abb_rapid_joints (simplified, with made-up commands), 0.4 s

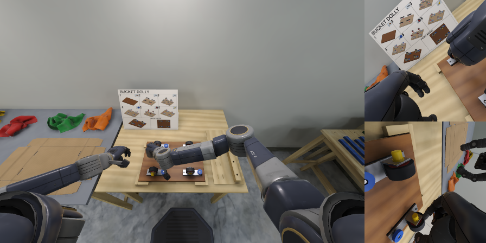R joints -4 62 -108 78 12 -48 8, 469 144 103, 74 -16 -65, -1 97 -25, 16, tips 15 25 125, 15 69 126, 6 43 74, -10 40 66, -21 39 60. L joints 87 81 -131 118 19 -39 70, 381 302 137, 0 -1 -100, -100 0 0, 42, tips 15 -18 124, 24 -75 125, 6 -76 125, -10 -40 66, -21 -40 59. Torso joints 699. Base. Head 0 49. Camera 112 2 757, 66 0 -75, 0 -100 0
T_ROB_R: MoveAbsJ [-3.6,61.7,-108.5,77.6,11.8,-48.4,7.6], v10, fine, tool0;
T_ROB_R: g_MoveTo 16.3;
T_ROB_R: Set_thumb [15.4,24.9,124.7];
T_ROB_R: Set_index [15.2,69.1,125.8];
T_ROB_R: Set_middle [6.3,43.3,74.1];
T_ROB_R: Set_ring [-9.7,40.3,66.2];
T_ROB_R: Set_little [-21.5,39.1,59.7];
T_ROB_L: MoveAbsJ [87.1,80.7,-130.5,117.9,18.7,-38.7,70.2], v10, fine, tool0;
T_ROB_L: g_MoveTo 42.1;
T_ROB_L: Set_thumb [15.5,-18.3,124.1];
T_ROB_L: Set_index [24.2,-75.1,125.1];
T_ROB_L: Set_middle [6.0,-75.7,124.8];
T_ROB_L: Set_ring [-10.1,-39.8,66.2];
T_ROB_L: Set_little [-21.2,-39.5,59.2];
Set_torso [698.8];
Set_base [0.0,0.0,0.0];
Set_head [0.1,48.7];

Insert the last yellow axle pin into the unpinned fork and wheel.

T_ROB_R: MoveAbsJ [-2.3,61.6,-108.9,78.6,11.1,-48.2,7.8], v150, fine, tool0;
T_ROB_R: Set_thumb [15.4,24.1,124.6];
T_ROB_R: Set_index [14.7,69.0,125.7];
T_ROB_R: Set_middle [6.2,43.4,73.7];
T_ROB_R: Set_ring [-9.7,40.2,65.4];
T_ROB_R: Set_little [-21.3,39.0,59.3];
T_ROB_L: MoveAbsJ [86.5,80.2,-130.2,118.7,18.4,-40.5,70.6], v150, fine, tool0;
T_ROB_L: g_MoveTo 42.2;
T_ROB_L: Set_thumb [15.3,-18.2,124.1];
T_ROB_L: Set_index [24.2,-74.9,125.1];
T_ROB_L: Set_middle [6.0,-75.6,124.8];
T_ROB_L: Set_ring [-10.1,-39.9,65.6];
T_ROB_L: Set_little [-20.9,-39.5,59.2];
Set_base [1.0,-47.7,-0.2];
Set_head [0.0,48.6];
